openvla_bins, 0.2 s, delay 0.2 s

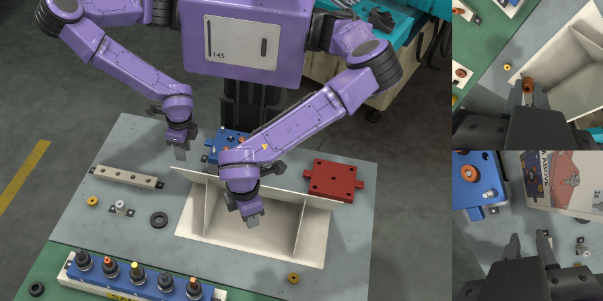R -125 4 1332, 0 64 76, -25 74 -62, 30. L 57 154 1066, 15 60 79, -30 -73 62, 21. Base. Camera 1975, 0 -64 -77

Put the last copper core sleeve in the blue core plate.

128 128 128 128 128 128 81 121 94 136 127 138 137 0 128 128 128
